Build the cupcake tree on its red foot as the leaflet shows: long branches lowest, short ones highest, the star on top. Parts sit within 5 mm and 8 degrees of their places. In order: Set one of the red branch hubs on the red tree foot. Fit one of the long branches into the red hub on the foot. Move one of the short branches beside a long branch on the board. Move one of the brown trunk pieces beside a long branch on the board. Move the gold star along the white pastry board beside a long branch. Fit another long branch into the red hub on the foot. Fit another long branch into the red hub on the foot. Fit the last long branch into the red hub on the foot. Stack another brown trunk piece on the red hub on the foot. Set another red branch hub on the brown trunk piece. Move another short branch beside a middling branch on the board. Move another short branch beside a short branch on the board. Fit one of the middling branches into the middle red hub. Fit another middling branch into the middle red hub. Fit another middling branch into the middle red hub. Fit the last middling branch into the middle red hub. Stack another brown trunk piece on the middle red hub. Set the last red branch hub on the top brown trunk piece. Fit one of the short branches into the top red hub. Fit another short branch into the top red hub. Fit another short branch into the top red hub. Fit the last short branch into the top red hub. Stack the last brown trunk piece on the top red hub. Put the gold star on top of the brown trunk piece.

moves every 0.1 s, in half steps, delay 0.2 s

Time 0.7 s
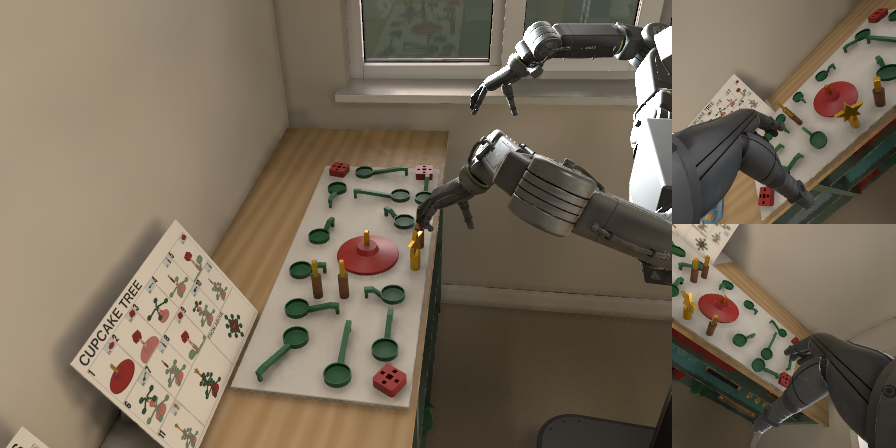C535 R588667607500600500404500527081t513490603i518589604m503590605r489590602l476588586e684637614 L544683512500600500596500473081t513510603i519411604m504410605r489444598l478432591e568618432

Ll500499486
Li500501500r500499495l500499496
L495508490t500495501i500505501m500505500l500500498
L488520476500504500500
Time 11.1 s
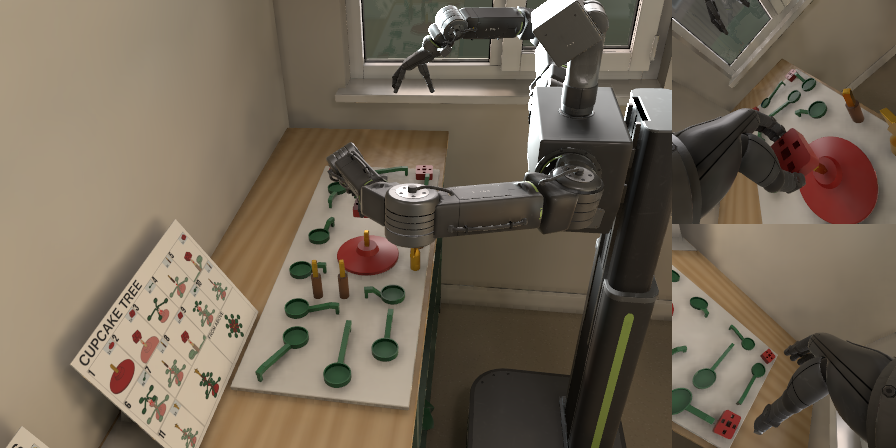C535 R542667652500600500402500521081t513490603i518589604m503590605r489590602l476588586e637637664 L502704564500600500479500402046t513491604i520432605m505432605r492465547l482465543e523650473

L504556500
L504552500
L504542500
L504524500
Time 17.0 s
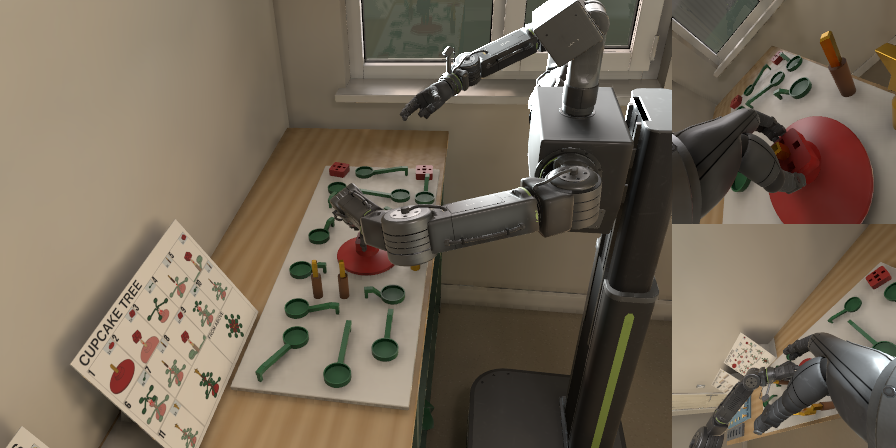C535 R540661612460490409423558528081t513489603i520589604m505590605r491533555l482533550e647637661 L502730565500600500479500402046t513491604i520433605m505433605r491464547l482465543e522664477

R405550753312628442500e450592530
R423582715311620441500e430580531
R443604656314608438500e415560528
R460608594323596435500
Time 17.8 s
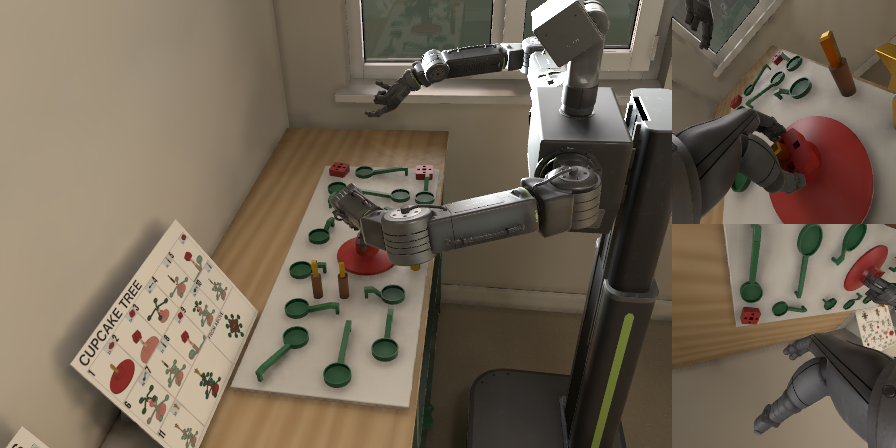C535 R515684673421524557467561428081t513489603i520589604m505590605r491533555l482533550e632657668 L502730565500600500479500402046t513491604i520433605m505433605r491464547l482465543e522664477

R518478430399546434500e429446497
R527454429411542436500e443432493
R534440434421536438500e448432491
R539440442437528446500e465448491
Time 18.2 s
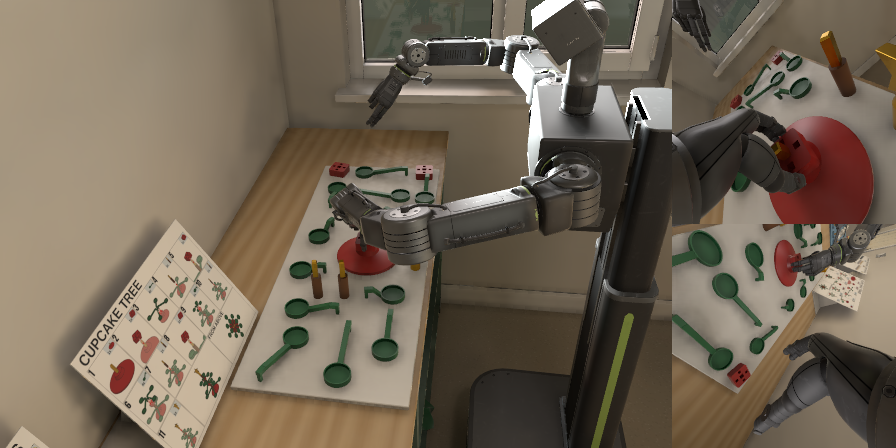C535 R518687662462585535456517412081t513489603i520589604m505590605r491533555l482533550e616652668 L502730565500600500479500402046t513491604i520433605m505433605r491464547l482465543e522664477

R537446452449518453500e471458491
R532456461461512462500e479468492
R527466469472508472500e485476494
R517476478483504483500
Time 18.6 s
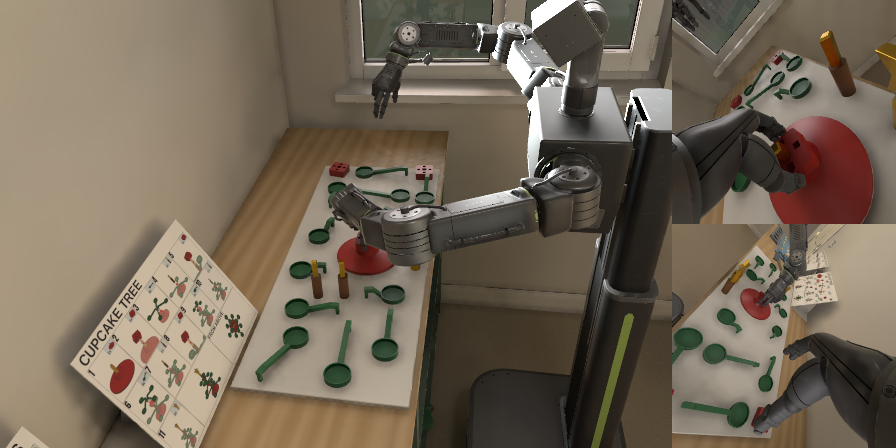C535 R524680654489599510447503415081t513489603i520589604m505590605r491533555l482533550e612646667 L502730565500600500479500402046t513491604i520433605m505433605r491464547l482465543e522664477

R511486489491502490500
hold
hold
hold
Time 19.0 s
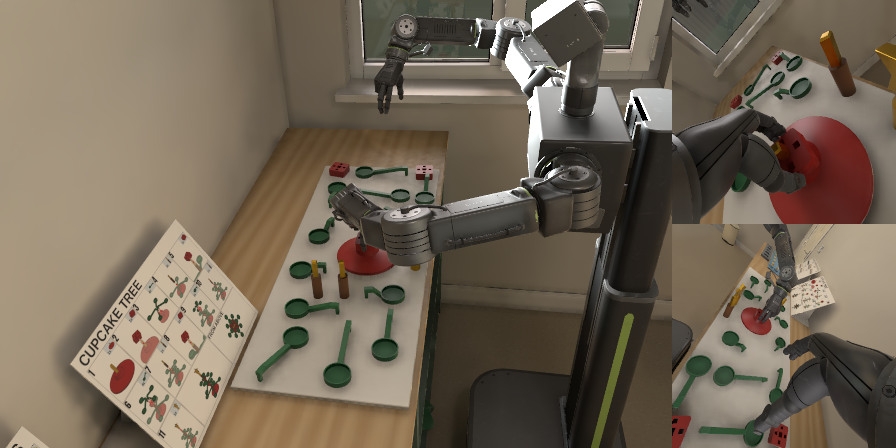C535 R527676650500600500445500416081t513489603i520589604m505590605r491533555l482533550e611643667 L502730565500600500479500402046t513491604i520433605m505433605r491464547l482465543e522664477

hold
Lt499483498i499508499m500507499
R501498496
R502498494
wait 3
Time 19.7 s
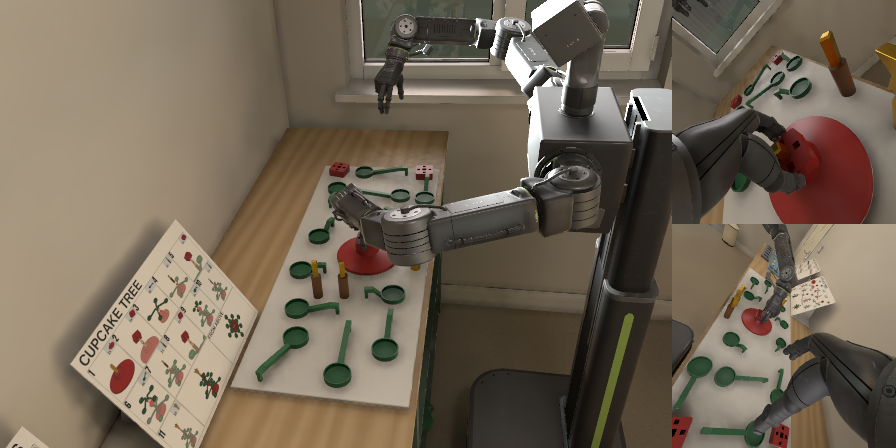C535 R527676650500600500445500416081t513489603i520589604m505590605r491533555l482533550e611643667 L502730565500600500479500402046t513491604i520433605m505433605r491464547l482465543e522664477

R503518503500498500500t500501500i500496501m500498500 L501500496t499486499i499507499m500506499
R505544508500494500500t500507501i500490501m500493500 Lt500494500i500503500m500503500
R510580519500488500500t500511501i500486501m500488500 Lt500501500i500499500m500499500
R512606526500480500500t500515501i500488500m500488500 Lt500501500m500499500
R516628532500472500500t500513500i500489500m500488500 Lt500502500i500498500m500498500
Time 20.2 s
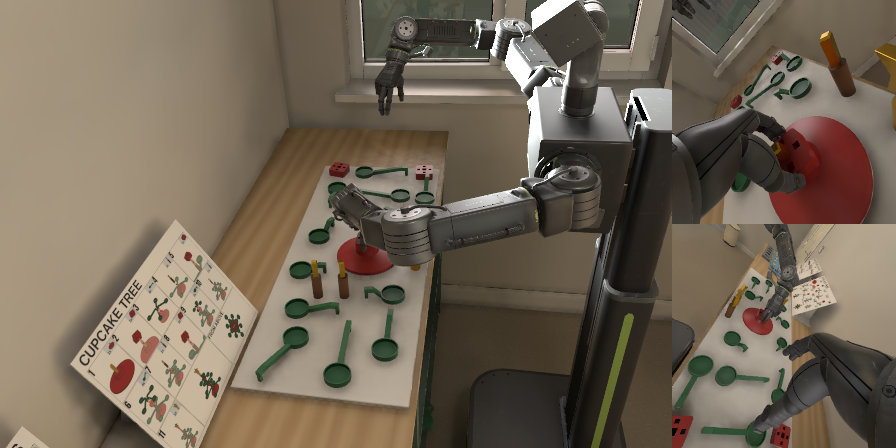C535 R528680651500600500447500415078t513493604i520582606m505586605r491533555l482533550e611645667 L502730565500600500479500402047t513492604i520432605m505432605r491464547l482465543e522664477

R516642536500468500500t500512500i500489500m500488500e470530499 Lt500502500i500498500m500498500
R516644536501466503500t500507500i500495500m500488500e465530497 L501498496t500504500i500495500m500495500
R517640534501468503500t500506500i500496500m500495500e457528495 L501492498t500509500i500490500m500490500r500500503l500501503
R517624530501472503500t500504500i500497500m500495500 L503476499t500511500i500487500m500487500r500502505
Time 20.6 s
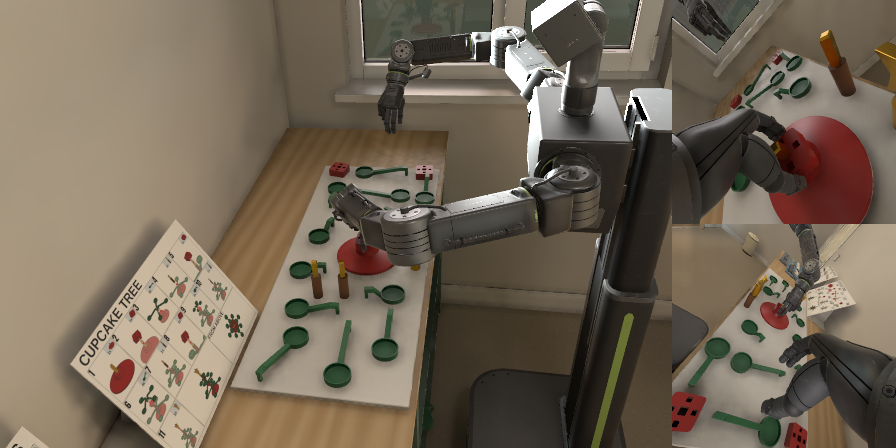C535 R530699656501600499459500409051t513507604i520569606m505572605r491533555l482533550e609649667 L502730564500600500479500402051t513494604i520430605m505430605r491464547l482465543e522664477

R514606526502478501500t500504500 L503456497t500508500r500501503l501502505
R512580519502486501500 L503440493500498500500r500502505
R508558514502492501500t500508499i500496499m500495499r500501498l501500498 L500432483500494500500l500500502
R506532507t500501500i500499500m500500499r500501500l501500500 L494436459500484500500l500500501
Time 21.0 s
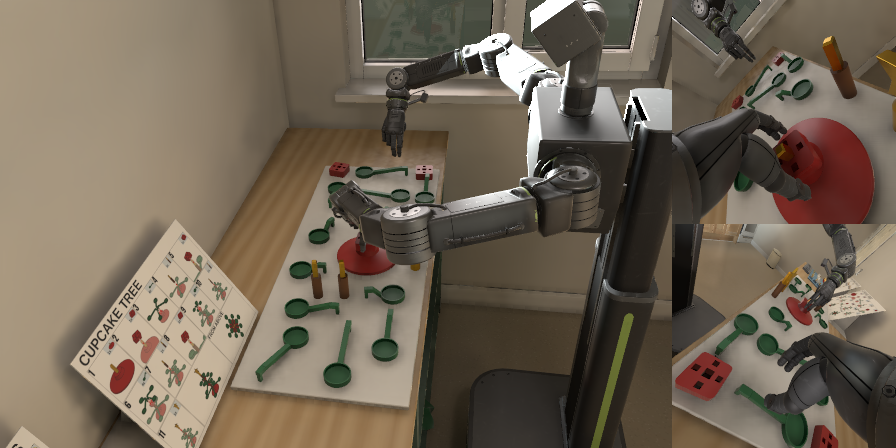C535 R532722662500600499476499403038t513514604i520564606m505564605r491533555l482533550e601655666 L502726564500600500479500402076t513505604i520416605m505417605r491465551l482467547e522661475

Rm500501500 L489442432500470500500r500500502l500500501e516454435
Rr500500501 L484446406500450500500e529442411
Ri500501500 L483446393500436500500l501500501e541432402
L482446389501424498500l501500501
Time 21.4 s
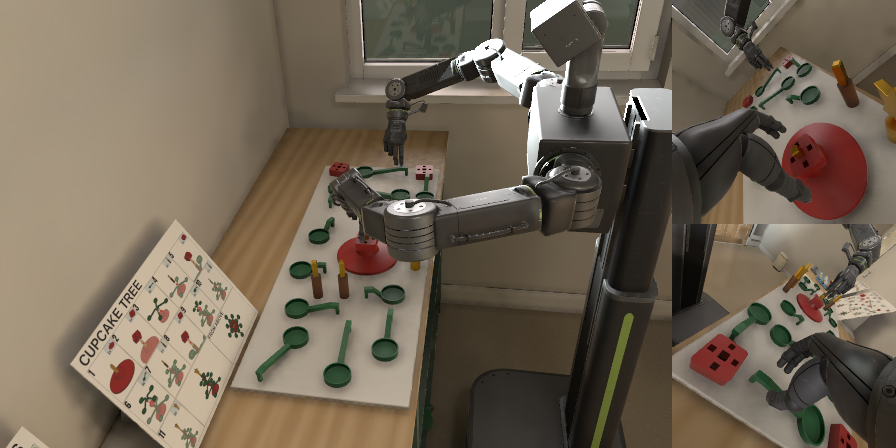C535 R533728664500600500478499402035t513516604i520563605m505563605r491534555l482533550e600656666 L501715557500600500490500400077t513505604i520416605m505416605r491466555l482467549e525653465

R501496498500498500500 L482446389501418498500
R501498498 L482446389501416498500
L482448390500416500500
L482448390500420500500
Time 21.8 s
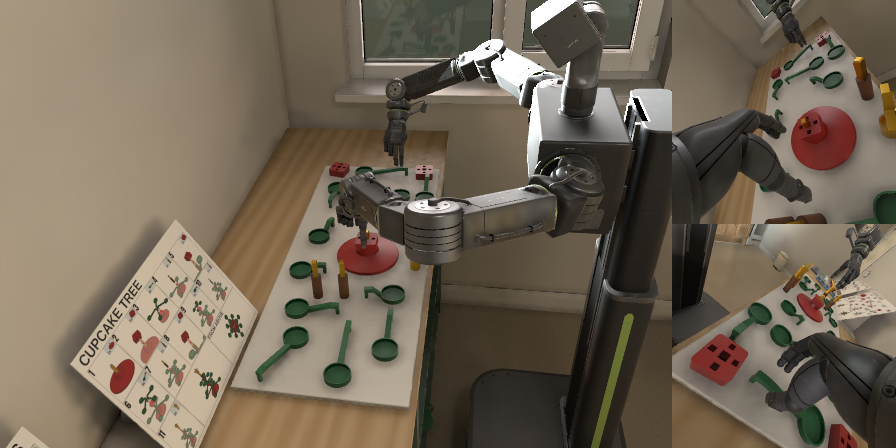C535 R533728664500600500479500402036t513515604i520564605m505564605r492534555l482533550e600657666 L497707539500600500533500406077t513505604i520416605m505416605r491466556l482467550e534643449

L482450395498424499500e556480438
L484454402498436499500e549488450
L485460415498450499500e544490457
L488468431498464499500
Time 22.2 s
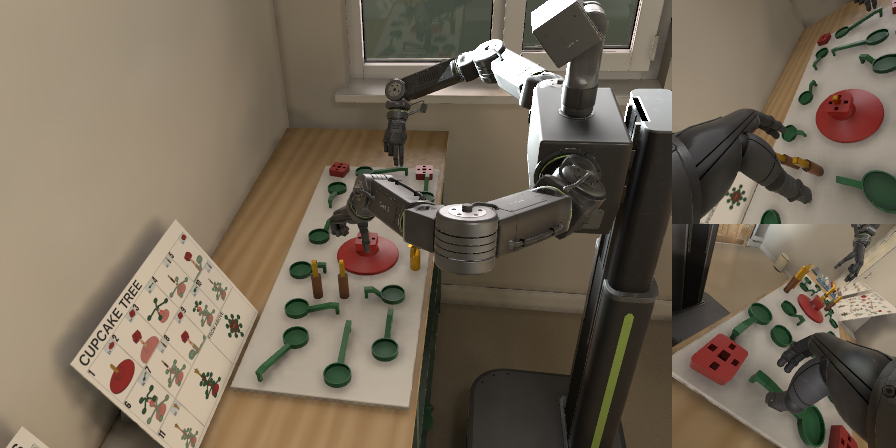C535 R533728664500600500479500402036t513515604i520564605m505564605r492534555l482533550e600657666 L494698522500600501571500430077t513505604i520416605m505416605r491466556l482467550e544640437

L492476448498476499500
L495484468
hold
hold
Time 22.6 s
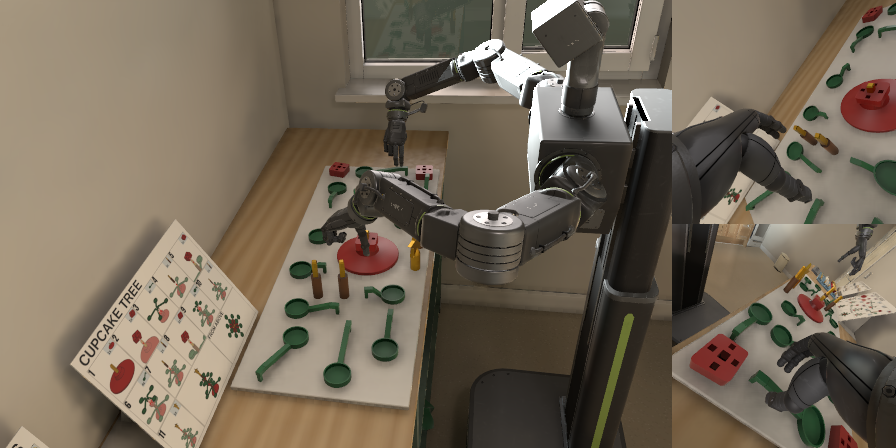C535 R533728664500600500479500402036t513515604i520564605m505564605r492534555l482533550e600657666 L492694511500600501583500445077t513505604i520416605m505416605r491466556l482467550e549639433

hold
hold
R503506497t500505500i500495500m500495500
R503514497
R501524496t500505500i500495500m500495500
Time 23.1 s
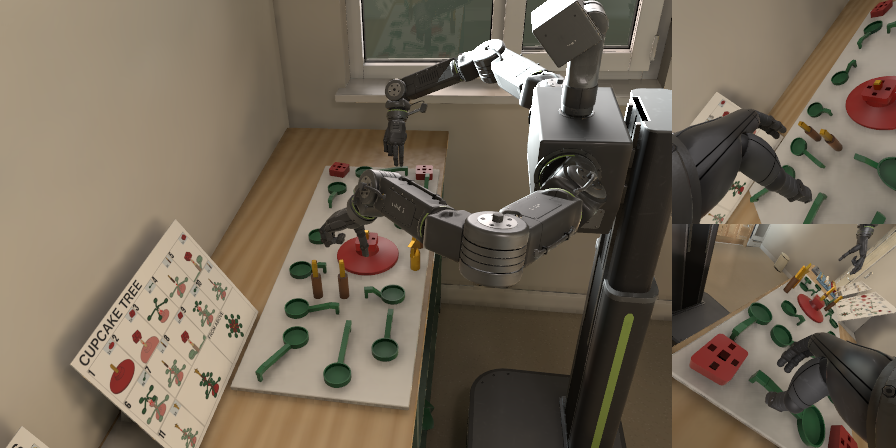C535 R533728664500600500479500402036t513515604i520564605m505564605r492534555l482533550e600657666 L492693510500600500585500447077t513505604i520416605m505416605r491466556l482467550e549640432

R501530496t500504500i500495500m500495500
R501528496t500504500i500495500m500495500
R503522497t500504500i500495500m500495500
R503512499t500504500i500495500m500495500
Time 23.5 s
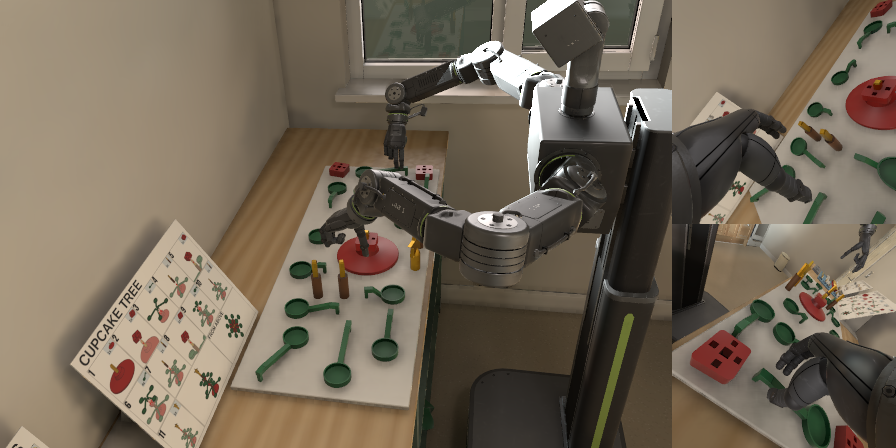C535 R533732663500600500479500402025t513521604i520558605m505558605r492534555l482533550e599659666 L492693510500600500585500447077t513505604i520416605m505416605r491466556l482467550e549640432

Rt500504500i500495500m500495500
Rt500504500i500495500m500495500
Rt500505500i500494500m500495500
Rt500505500i500494500m500495500
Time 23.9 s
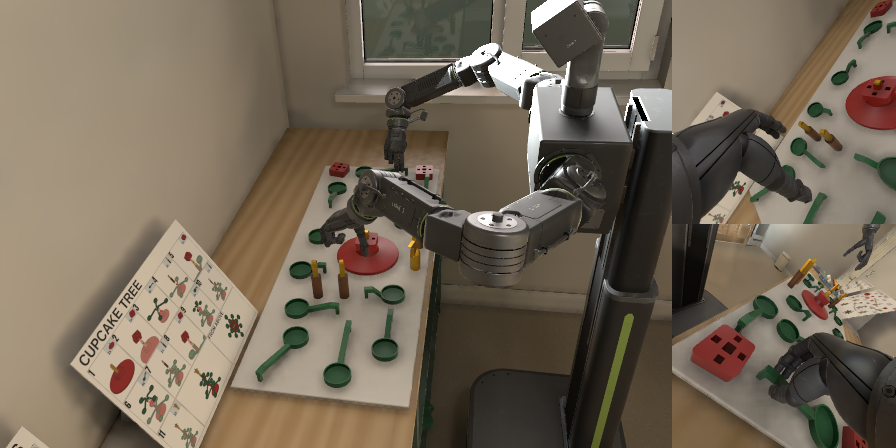C535 R533735663500600500479500402014t513525605i520552606m505552605r492534555l482533550e598660665 L492693510500600500585500447077t513505604i520416605m505416605r491466556l482467550e549640432

Rt500502499i500498499m500499499
Rt500508497i499497498m500497498r500500499l500500499
Rt501514495i499495497m499495497r500500497l500500498
Rt501516494i498493497m499493497
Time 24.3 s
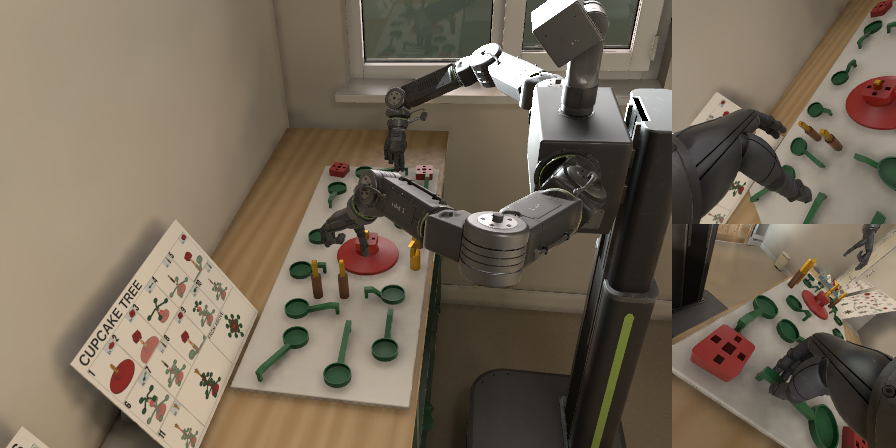C535 R533735663500600500479500402009t513527605i520548606m505549606r492534555l482533550e598660665 L492693510500600500585500447077t513505604i520416605m505416605r491466556l482467550e549640432

Rl501500498
R503486499t502514495r500500498l501500498
R501462498i499492497r500500498
R497430490r500500498l500500498
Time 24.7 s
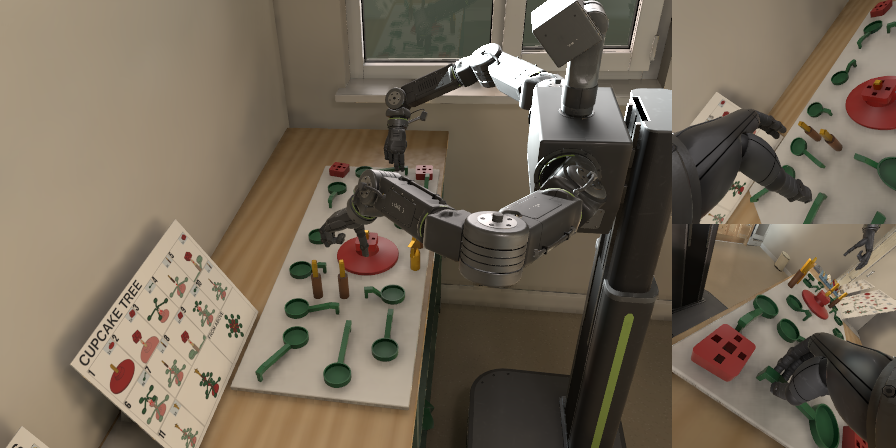C535 R533735663500600500479500402008t512529604i519548605m505549605r492534553l482533548e598660665 L492693510500600500585500447077t513505604i520416605m505416605r491466556l482467550e549640432

R491398473501500503500
R481392442r500500498l500500498
R466406404501500503500
R451436370e471474491
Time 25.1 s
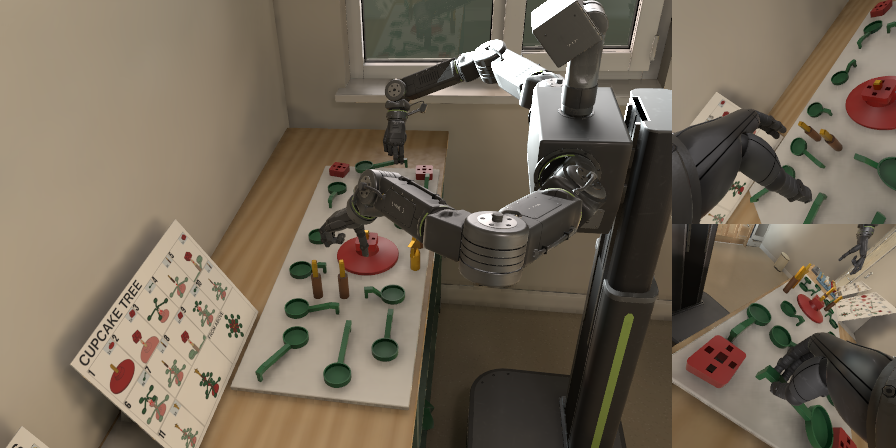C535 R532723661499600500479500402008t513529604i520548605m505549605r492534551l482533546e602655667 L492693510501600500585499447077t513505604i520416605m505416605r491466556l482467550e549640432

R442468348499500502500r500501498l500501498e453476484
R438490336499500504500e432478476
R438502331
R436506330500500504500
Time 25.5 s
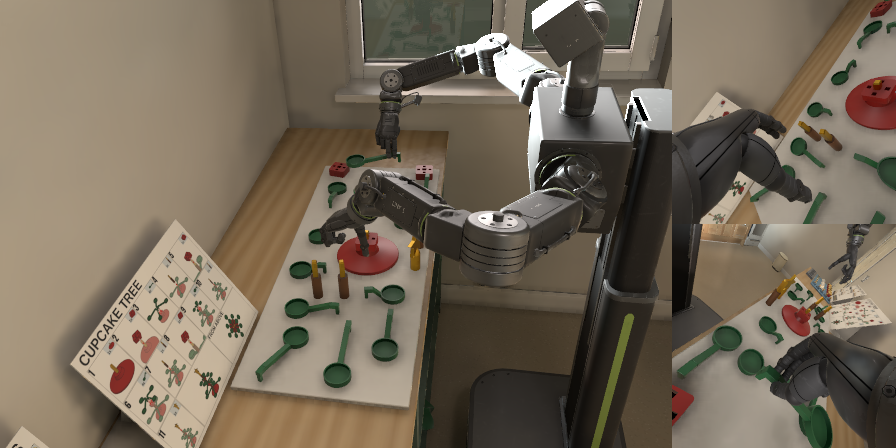C535 R525713644498600501479501402008t513529604i520548605m505549605r492534549l482533545e599652665 L492693510500600500585500447077t513505604i520416605m505416605r491466556l482467550e549639432

R436510330500500504500e401490450
R436510329500500506500t501514495m500493496r500501499l500501499e397492440
R438512329e395492428
R438512331498500506500e391494414
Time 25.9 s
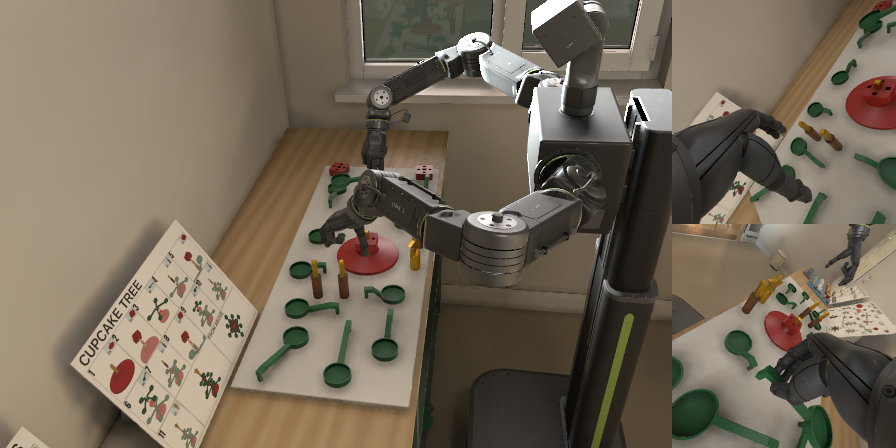C535 R512714613497600502479501402007t513529604i520548605m505549605r492534548l482534543e580649657 L492693510500600500585500447077t513505604i520416605m505416605r491466556l482467550e549639432

R438510336e397496405
R444508348e406500403
R452508366499500504500e421506408
R462506392e440508422
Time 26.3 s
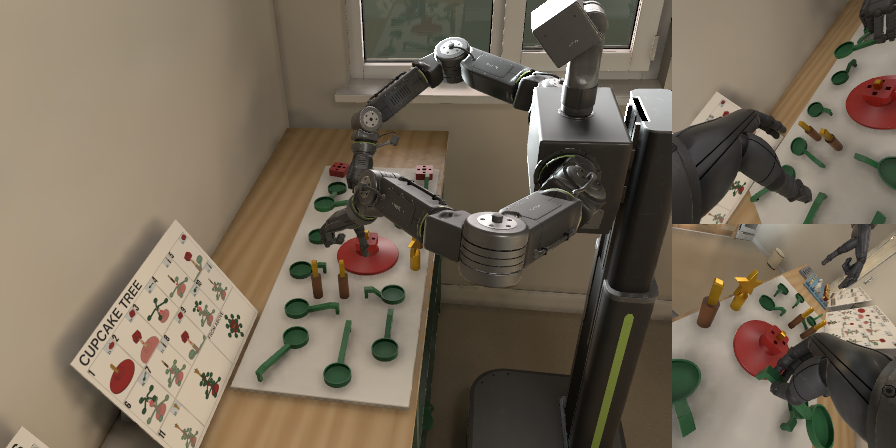C535 R501716585495600502479501402007t513529604i520548605m505549605r492535547l482535542e563647642 L492693509500600500585499447077t513505604i520416605m505416605r491466556l482467550e549640432

R471506418
R481504448
hold
hold
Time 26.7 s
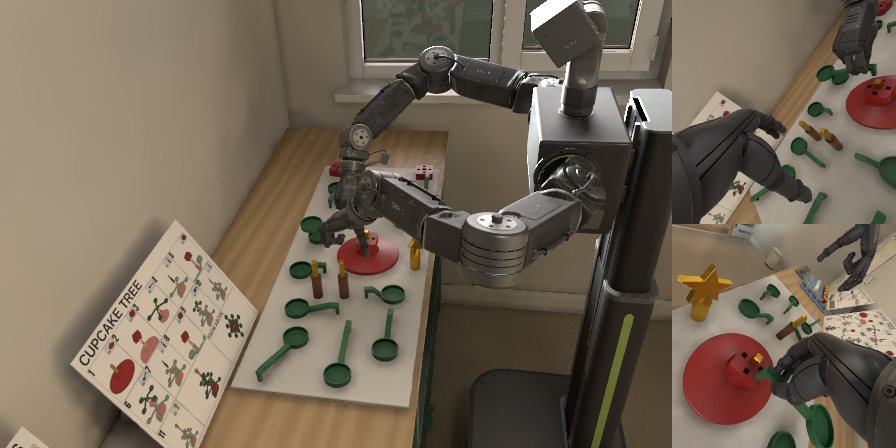C535 R494717568495600502479501402007t513529604i520548605m505549605r492535547l482535542e555648631 L492693509501600500585500447077t513505604i520416605m505416605r491466556l482467550e549639432

hold
R502498501499500502500
hold
hold
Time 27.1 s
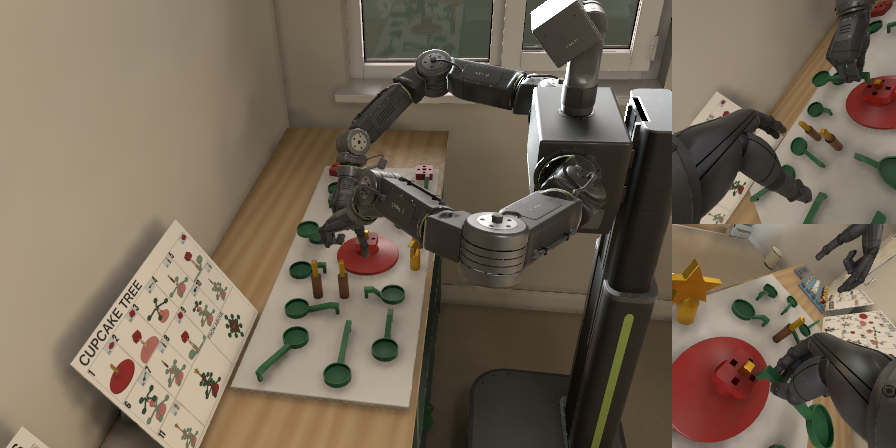C535 R493718566494600501479500402007t513529604i520548605m505549605r492535547l482535542e554649630 L492693509501600500585500447077t513505604i520416605m505416605r491466556l482467550e549639432

hold
R503498503
R505498504
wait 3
R504504501497502501500
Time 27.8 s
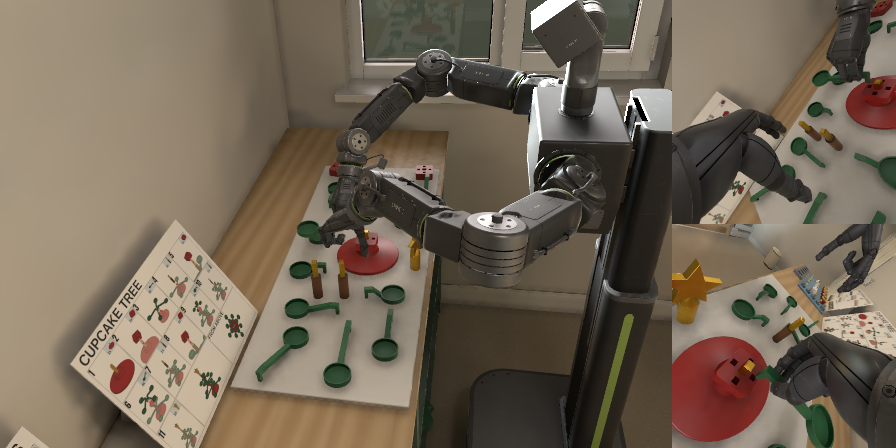C535 R494717566493600501479500402007t513529604i520548605m505549605r492535547l482535542e555649631 L492693509501600500585500447077t513505604i520416605m505416605r491466556l482467550e549639432

R504508500495504502500
R504514500
R504516500
R504516501
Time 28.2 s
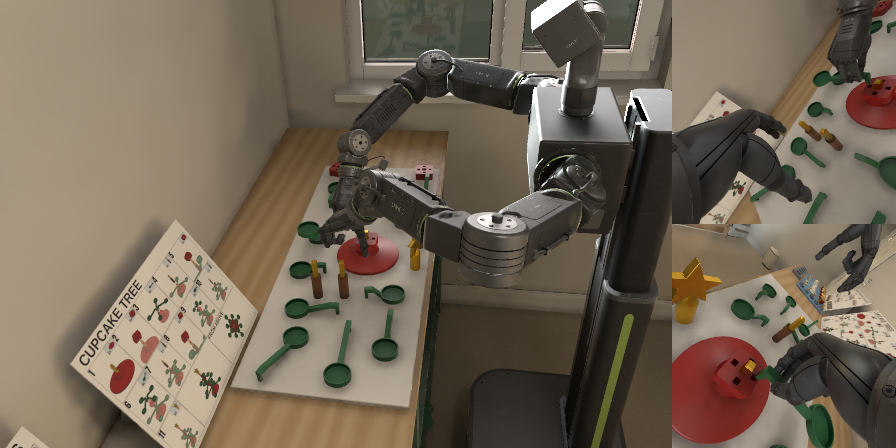C535 R494718566493600500478498402007t513529604i520548605m505549605r492535547l482535542e555649631 L492693509501600500585500447077t513505604i520416605m505416605r491466556l482467550e549639432

R502514501
R502512501
R502508501
R504504501
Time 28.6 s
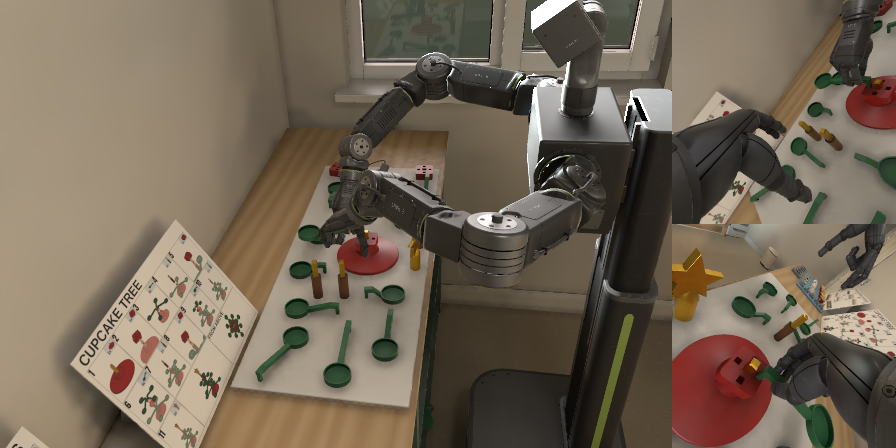C535 R494721566493600499478497403007t513529604i520548605m505549605r492535547l482535542e555651632 L492693509501600500585500447077t513505604i520416605m505416605r491466556l482467550e549639432

hold
hold
hold
R502504501
R502512501
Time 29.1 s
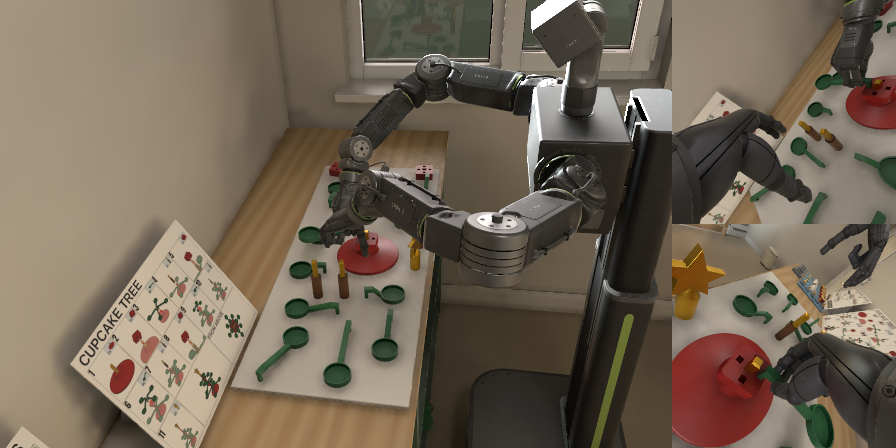C535 R494722566493600499478497403007t513529604i520548605m505549605r492535547l482535542e555652632 L492693509501600500585500447077t513505604i520416605m505416605r491466556l482467550e549639432

R504516501
R504516501
R504512501
R502508501
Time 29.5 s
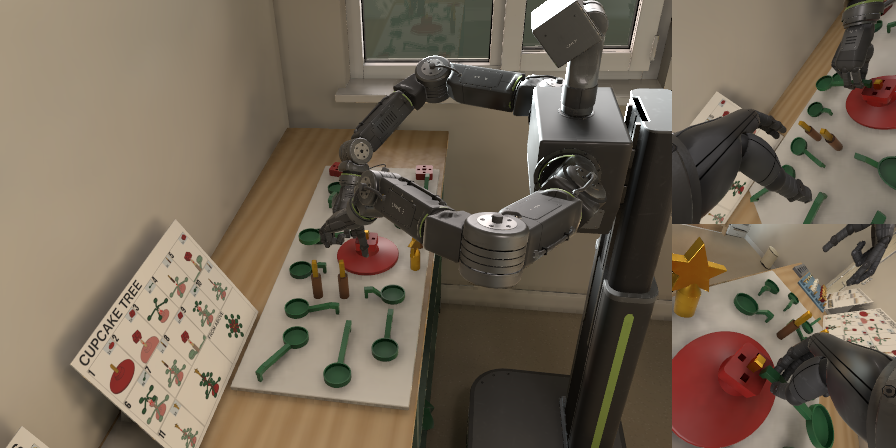C535 R494724566493600499478497403007t513529604i520548605m505549605r492535547l482535542e555653631 L492693509501600500585500447077t513505604i520416605m505416605r491466556l482467550e549639432

hold
hold
R504500501
hold
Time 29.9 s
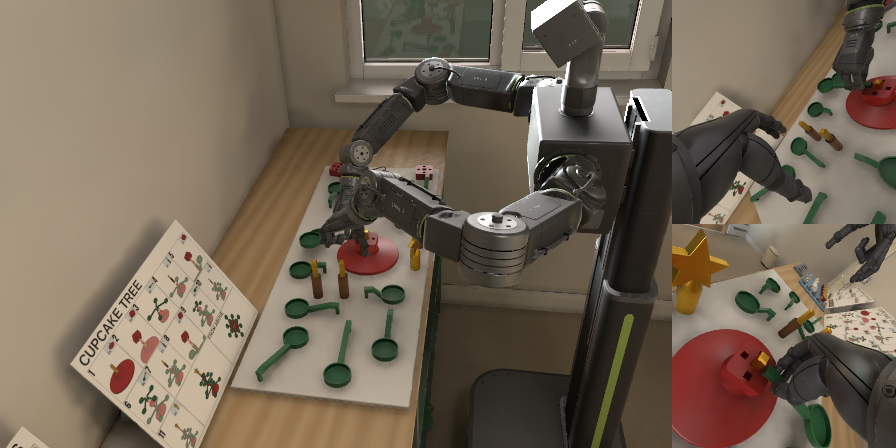C535 R494726566493600499478497403007t513529604i520548605m505549605r492535547l482535542e554654631 L492693509500600500585500447077t513505604i520416605m505416605r491466556l482467550e549639432

hold
Rt503514496r499501500
Re503530508 Le497500503
Re510556514
Re511576515
Re513580511
Re515586506
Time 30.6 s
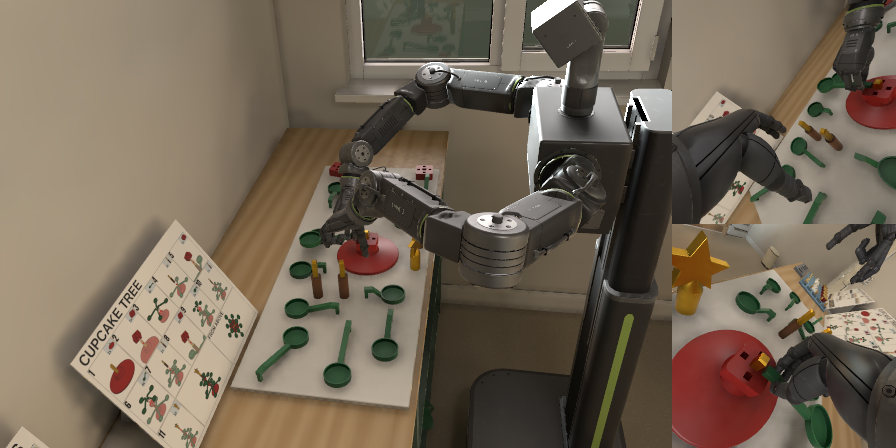C535 R494726566493600499478497402008t513528604i520548605m505549605r491536547l482535542e556661633 L492693509501600500585500447077t513505604i520416605m505416605r491466556l482467550e549640432

Re517588500
Rt501511496i499494498m500495497e517586494
R501500503t500504499i500498499m500498499e514564492
R501498503t500499500i500501500m500501500e507542492
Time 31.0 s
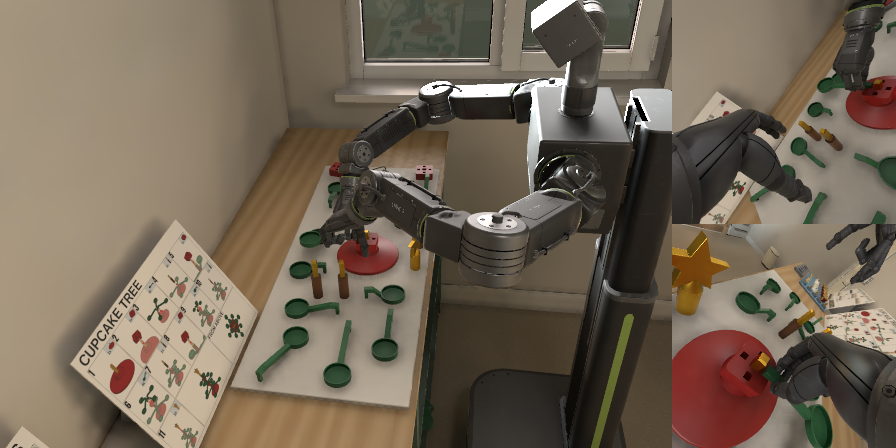C535 R494726566493600499478497402008t513528604i520548605m505549605r491536547l482535542e558674634 L492693509501600500585500447077t513505604i520416605m505416605r491466556l482467550e549639432

Rt500499500i500501500m500501500e502520494
Rt500498500i500502500m500502500
Rt500498500i500502500m500502500
Rt500495500i500506500m500506500r500499501l500500501
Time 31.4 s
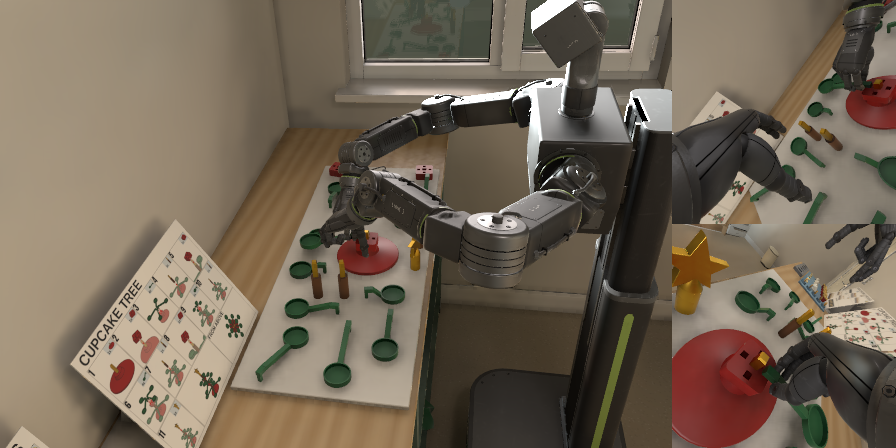C535 R494726566493600499478497403011t513526605i520550605m506550605r491536547l482535542e560679633 L492693509501600500585500447077t513505604i520416605m505416605r491466556l482467550e550640432

R504496501t500490500i500512500m500511500l501498502
R504494501t500485500i500516500m500516500r500498505l500499503
R504480501t500482500i500518500m500518500r500499503l501498505
R504464500t500481500i500518500m500518500r500501504
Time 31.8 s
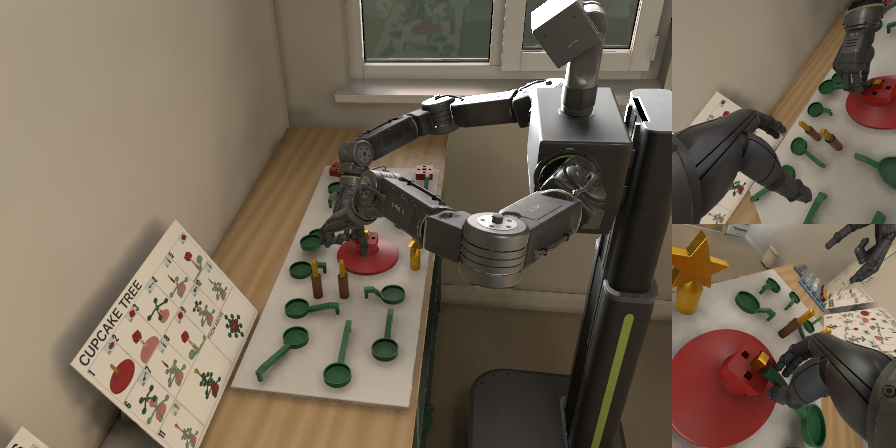C535 R494725566493600499478497403031t513518605i520561605m506561605r491535549l482534544e560679634 L492693509500600500585500447077t513505604i520416605m505416605r491466556l482467550e549640432

R511450489t500481500i500519500m500518500r500500504l500500503
R519446473500502500500i499511500m500514500r500499504l500500502
R534452444501510498500i500508500
R546460417501520496500
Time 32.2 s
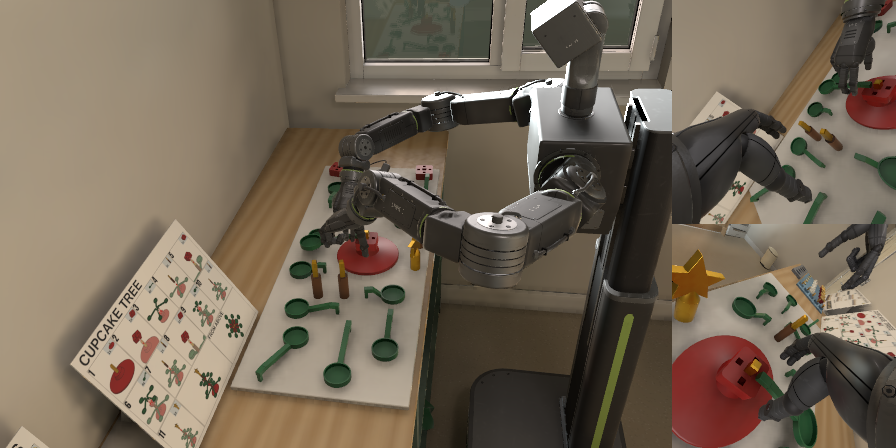C535 R495720565492600499478497403071t513497605i520581606m506580605r491535553l482533548e559677634 L492693509501600500585500447077t513505604i520416605m505416605r491466556l482467550e549640432

R557472395500536494500l501500501
R560480386498548493500
R564492381497556492500
R564504381497556492500
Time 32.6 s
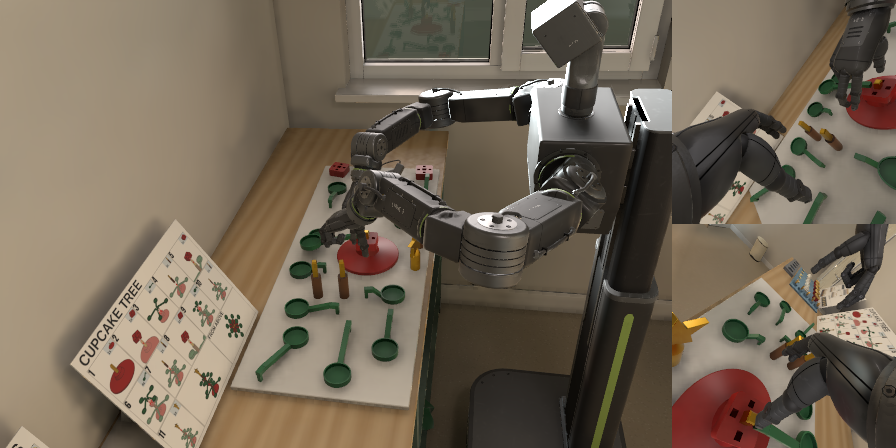C535 R503713549495600501461499408080t513494604i520586605m506586605r491533555l482533550e556673631 L492693509501600500585500447077t513505604i520416605m505416605r491466556l482467550e549640432

R561528390496546494500
R554552403497532497500
R539570429499518497500
R528578455498510499500
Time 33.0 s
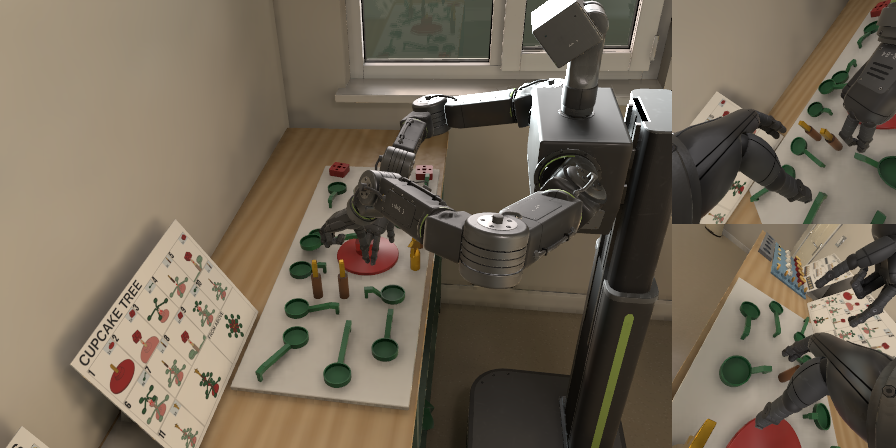C535 R513717530499600501438500422080t513493604i520586605m506586605r491533555l482533550e551676620 L492693509501600500585500447077t513505604i520416605m505416605r491466556l482467550e549640432

R515570478
R510554491
R505532498
hold
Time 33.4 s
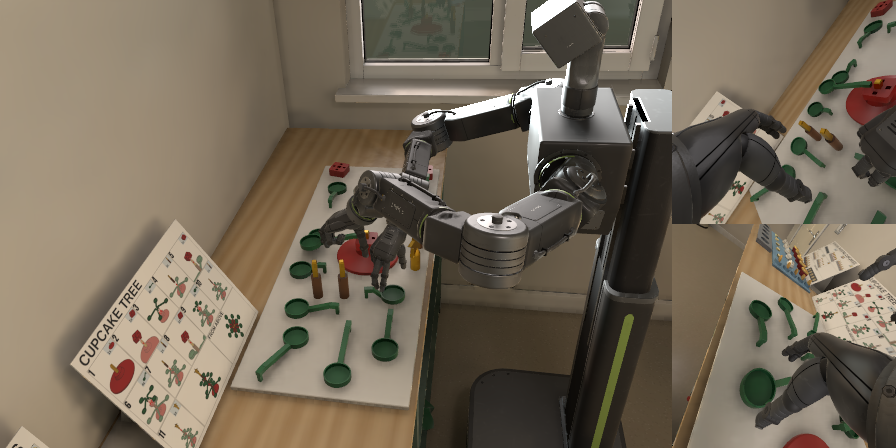C535 R516728524500600500434500425080t513493604i520586605m506586605r491533555l482533550e551682615 L492693509501600500585500447077t513505604i520416605m505416605r491466556l482467550e549640432

hold
hold
hold
R501508503t500505500i500497500m500495500
R502520501500498500500e501504498
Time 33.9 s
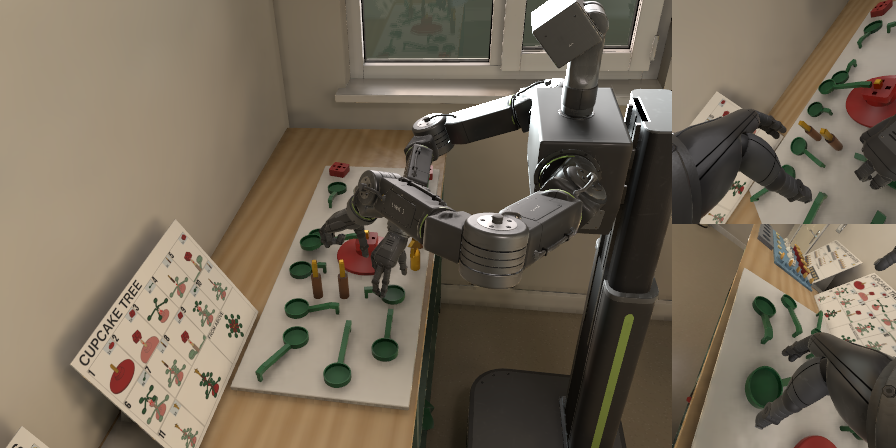C535 R516731524500600500434500425080t513493604i520586605m506586605r491533555l482533550e552685614 L492693509501600500585500447077t513505604i520416605m505416605r491466556l482467550e549640432

R504532501t500505500i500497500m500495500e503510497
R504538501t500504500i500496500m500495500e506514496
R504534501t500504500m500495500
R502526501t500504500i500496500m500495500
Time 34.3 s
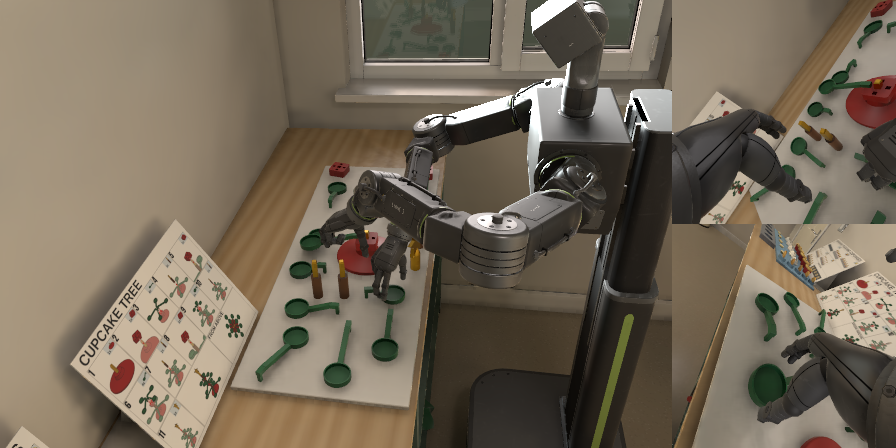C535 R516735524500600500435500424069t513499605i520582606m506580605r491533555l482533550e552686614 L492693509501600500585500447077t513505604i520416605m505416605r491466556l482467550e549639432

R502514501t500504500i500497500m500495500
Rt500504500i500497500m500495500
Rt500504500i500497500m500495500
Rt500504500i500497500m500495500
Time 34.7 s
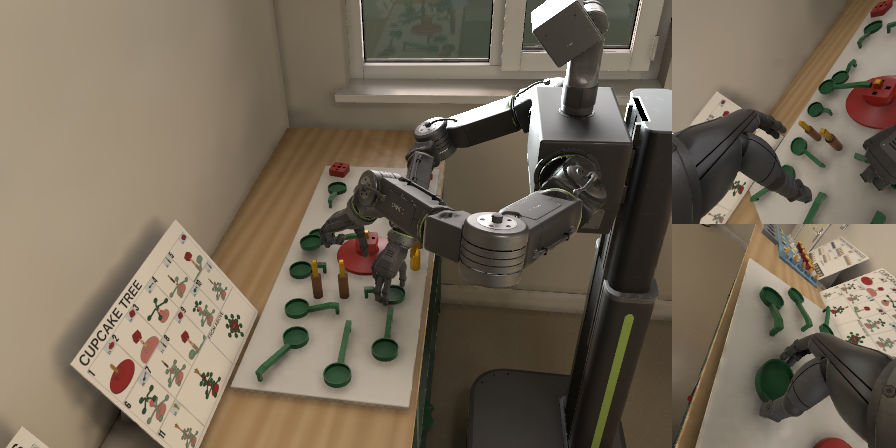C535 R516739524500600500435500424060t513503605i520577606m505575605r491533555l482533550e553688613 L492693509501600500585500447077t513505604i520416605m505416605r491466556l482467550e549639432

Rt500504500i500497500m500495500
Rt500499500i500497500m499500500
Ri500497500m500501500
Ri500497500
Ri500497500
Ri500496500
R504486501t500501500i500501500m500499500
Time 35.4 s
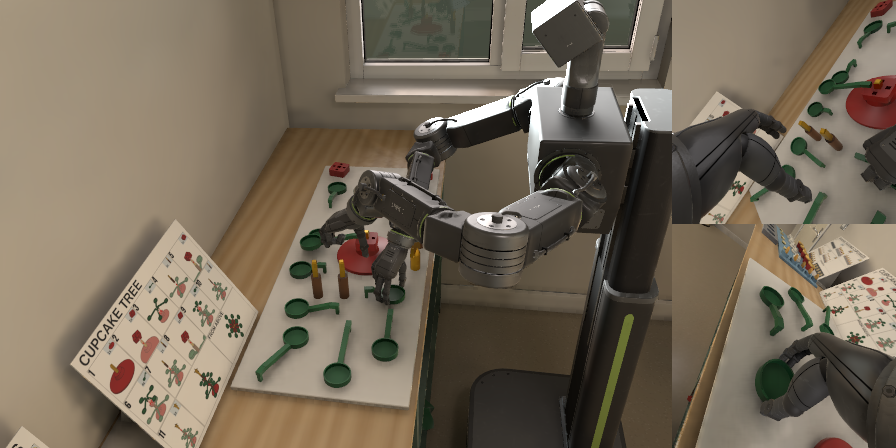C535 R516739524500600500435500424055t513504605i520572606m505572605r491533555l482533550e553688613 L492693509501600500585500447077t513505604i520416605m505416605r491466556l482467550e549639432

R504464501t500508500i500499500m500496500
R503428503t500514500i499496500m500494499r500500498l500500498
R502390507t500516499i499493499m500493498
R501368526m500492498r500500497e485430529
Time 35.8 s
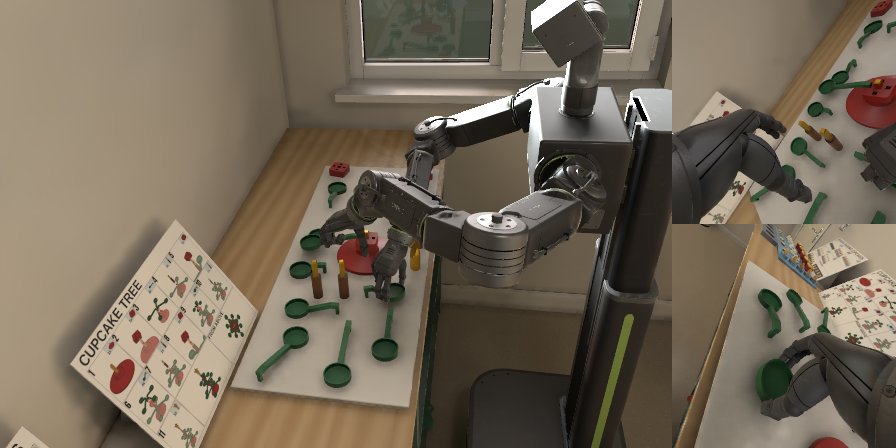C535 R516734524500600500435500424053t513506605i520571606m505571606r491533555l482533549e552686614 L492693509501600500585500447077t513505604i520416605m505416605r491466556l482467550e549639432

R501364554t501515498i499492499m500491498l501500498e495424552
R503388593500500500500t501515499r500500498e516432583 L504498501
R504426632m500492499r500500498l501501498
R504466660500500500500
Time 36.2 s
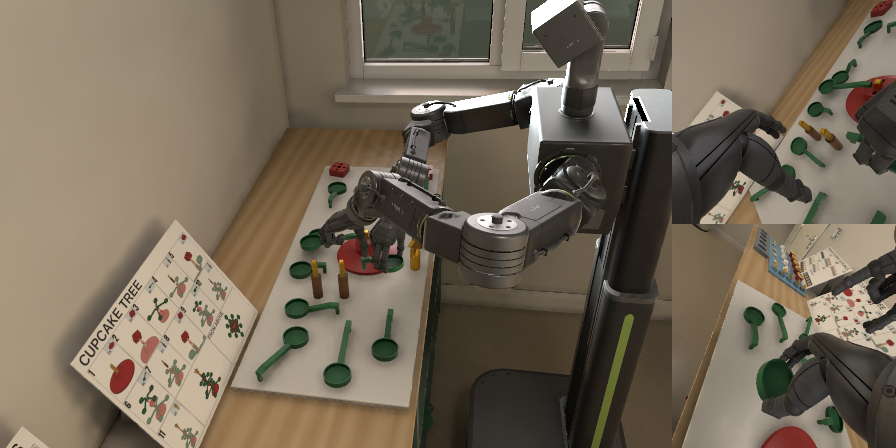C535 R516713531499600500435500424051t513507605i520570605m505571605r491533552l482533547e551674622 L492693509501600500585500447077t513505604i520416605m505416605r491466556l482467550e549639432

R503496674r500500498l500500498
R503514679502500501500
R502522680r500500498l500500498e610492612
R502524680e616488601
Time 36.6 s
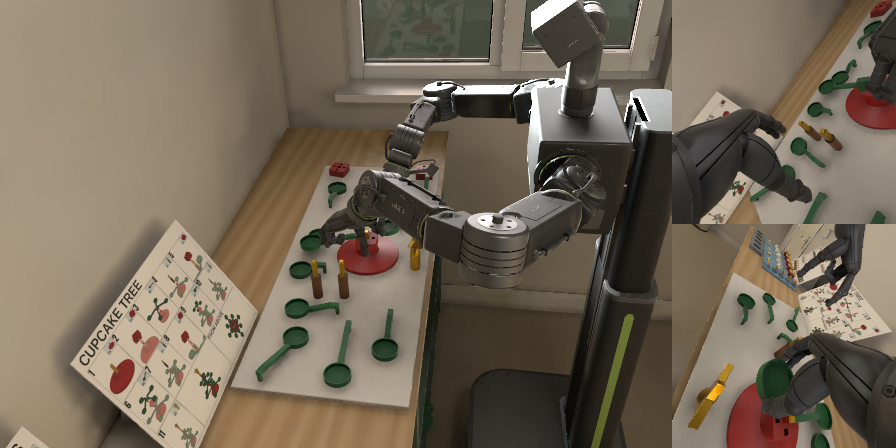C535 R516710558499600500435499424051t513507605i520570605m505570605r492533550l482533545e565672643 L492693509500600500585500447077t513505604i520416605m505416605r491466556l482467550e550640432

R502524680500502500500
R502524680r500501499l500501499
R502524680
R502524680501500503500
